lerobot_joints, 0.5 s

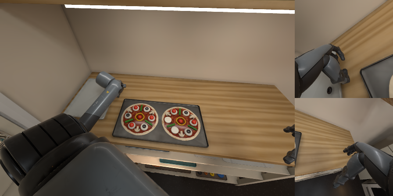R joints 36 85 -20 125 -113 80 -125, 488 -224 1094, 0 0 -100, 99 -12 0, 96, tips 17 -13 122, 29 106 123, 6 107 125, -18 107 121. L joints -17 32 18 116 18 -74 33, 427 535 899, 1 -1 -100, -79 -61 0, 17, tips 17 -22 107, 26 -68 109, 6 -44 74, -13 -40 66. Torso joints 698. Base. Head 38 48. Camera 112 49 1451, 53 41 -74, 62 -79 0
{"right_j1.pos": 35.6, "right_j2.pos": 84.6, "right_j3.pos": -20.3, "right_j4.pos": 124.8, "right_j5.pos": -113.2, "right_j6.pos": 80.2, "right_j7.pos": -125.2, "right_grip.pos": 100, "right_thumb_x.pos": 16.8, "right_thumb_y.pos": -12.7, "right_thumb_z.pos": 121.9, "right_index_x.pos": 29.1, "right_index_y.pos": 106.0, "right_index_z.pos": 123.5, "right_middle_x.pos": 5.6, "right_middle_y.pos": 107.0, "right_middle_z.pos": 124.6, "right_ring_x.pos": -18.0, "right_ring_y.pos": 106.8, "right_ring_z.pos": 121.1, "left_j1.pos": -16.6, "left_j2.pos": 31.6, "left_j3.pos": 18.3, "left_j4.pos": 116.2, "left_j5.pos": 17.6, "left_j6.pos": -74.0, "left_j7.pos": 32.7, "left_grip.pos": 18, "left_thumb_x.pos": 17.5, "left_thumb_y.pos": -22.3, "left_thumb_z.pos": 107.1, "left_index_x.pos": 25.9, "left_index_y.pos": -68.2, "left_index_z.pos": 108.6, "left_middle_x.pos": 5.6, "left_middle_y.pos": -43.9, "left_middle_z.pos": 73.8, "left_ring_x.pos": -13.1, "left_ring_y.pos": -40.3, "left_ring_z.pos": 65.7, "t1.pos": 698.1, "forward.pos": 0.0, "left.pos": 0.0, "turn_left.pos": 0.0, "pan.pos": 38.0, "tilt.pos": 47.9}

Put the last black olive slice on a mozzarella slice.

{"right_j1.pos": 35.7, "right_j2.pos": 84.6, "right_j3.pos": -20.3, "right_j4.pos": 124.8, "right_j5.pos": -113.3, "right_j6.pos": 80.2, "right_j7.pos": -125.2, "right_grip.pos": 100, "right_thumb_x.pos": 16.8, "right_thumb_y.pos": -12.7, "right_thumb_z.pos": 121.9, "right_index_x.pos": 29.1, "right_index_y.pos": 105.9, "right_index_z.pos": 123.5, "right_middle_x.pos": 5.6, "right_middle_y.pos": 107.0, "right_middle_z.pos": 124.6, "right_ring_x.pos": -18.0, "right_ring_y.pos": 106.8, "right_ring_z.pos": 121.1, "left_j1.pos": -27.9, "left_j2.pos": 30.9, "left_j3.pos": 29.5, "left_j4.pos": 116.8, "left_j5.pos": 27.9, "left_j6.pos": -67.3, "left_j7.pos": 22.3, "left_grip.pos": 18, "left_thumb_x.pos": 17.4, "left_thumb_y.pos": -22.9, "left_thumb_z.pos": 107.0, "left_index_x.pos": 25.9, "left_index_y.pos": -70.1, "left_index_z.pos": 109.2, "left_middle_x.pos": 5.6, "left_middle_y.pos": -43.8, "left_middle_z.pos": 75.2, "left_ring_x.pos": -13.1, "left_ring_y.pos": -40.3, "left_ring_z.pos": 67.2, "t1.pos": 698.1, "forward.pos": 0.0, "left.pos": 0.0, "turn_left.pos": 0.0, "pan.pos": 37.9, "tilt.pos": 47.9}
